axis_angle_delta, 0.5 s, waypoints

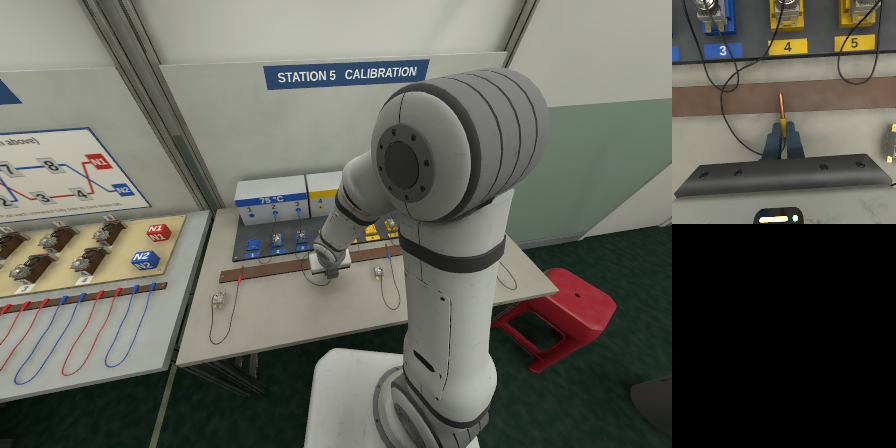R 385 214 15, 25 8 -96, 31 -95 0, 7. Base. Head 5 46. Camera 4 157 637, 69 6 -72, 9 -100 0

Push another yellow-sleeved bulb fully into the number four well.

position: 0.3 0.0 3.2; gripper: 0.0
base: 0.0 0.0 0.0
